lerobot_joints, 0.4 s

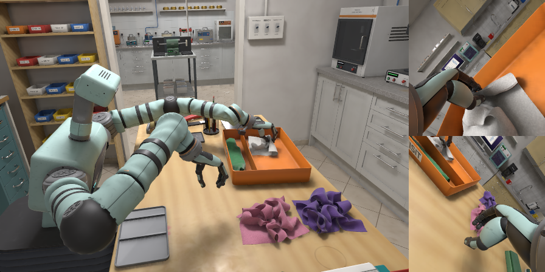R joints 110 90 -61 122 -126 100 -150, 520 -241 1012, 0 0 -100, 100 0 0, 30, tips 13 18 105, 18 60 106, 4 60 106. L joints 115 40 -90 52 73 -44 65, 835 111 952, 42 -4 -91, -90 9 -42, 1, tips 13 -33 103, 18 -45 105, 3 -47 104. Torso joints 114. Base. Camera 430 -868 1448, 11 90 -41, 99 -13 -3
{"right_j1.pos": 109.9, "right_j2.pos": 90.0, "right_j3.pos": -61.0, "right_j4.pos": 122.2, "right_j5.pos": -126.2, "right_j6.pos": 100.3, "right_j7.pos": -150.4, "right_grip.pos": 37, "right_thumb_x.pos": 12.8, "right_thumb_y.pos": 17.8, "right_thumb_z.pos": 104.5, "right_index_x.pos": 17.7, "right_index_y.pos": 60.4, "right_index_z.pos": 105.7, "right_middle_x.pos": 3.8, "right_middle_y.pos": 60.1, "right_middle_z.pos": 105.7, "left_j1.pos": 114.6, "left_j2.pos": 40.0, "left_j3.pos": -90.1, "left_j4.pos": 52.1, "left_j5.pos": 73.0, "left_j6.pos": -43.7, "left_j7.pos": 65.1, "left_grip.pos": 1, "left_thumb_x.pos": 12.7, "left_thumb_y.pos": -32.5, "left_thumb_z.pos": 102.9, "left_index_x.pos": 17.9, "left_index_y.pos": -45.1, "left_index_z.pos": 104.5, "left_middle_x.pos": 3.1, "left_middle_y.pos": -46.7, "left_middle_z.pos": 104.0, "t1.pos": 113.9, "forward.pos": 0.0, "left.pos": 0.0, "turn_left.pos": 0.0}

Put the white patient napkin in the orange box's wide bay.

{"right_j1.pos": 109.9, "right_j2.pos": 90.0, "right_j3.pos": -61.0, "right_j4.pos": 122.2, "right_j5.pos": -126.2, "right_j6.pos": 100.3, "right_j7.pos": -150.4, "right_grip.pos": 37, "right_thumb_x.pos": 12.8, "right_thumb_y.pos": 18.2, "right_thumb_z.pos": 104.5, "right_index_x.pos": 17.9, "right_index_y.pos": 61.2, "right_index_z.pos": 105.2, "right_middle_x.pos": 3.8, "right_middle_y.pos": 60.2, "right_middle_z.pos": 105.7, "left_j1.pos": 113.0, "left_j2.pos": 33.0, "left_j3.pos": -88.1, "left_j4.pos": 38.0, "left_j5.pos": 76.6, "left_j6.pos": -39.0, "left_j7.pos": 54.1, "left_grip.pos": 0, "left_thumb_x.pos": 13.5, "left_thumb_y.pos": -37.8, "left_thumb_z.pos": 101.2, "left_index_x.pos": 17.1, "left_index_y.pos": -40.2, "left_index_z.pos": 102.3, "left_middle_x.pos": 3.2, "left_middle_y.pos": -45.2, "left_middle_z.pos": 103.4, "t1.pos": 113.9, "forward.pos": 0.0, "left.pos": 0.0, "turn_left.pos": 0.0}
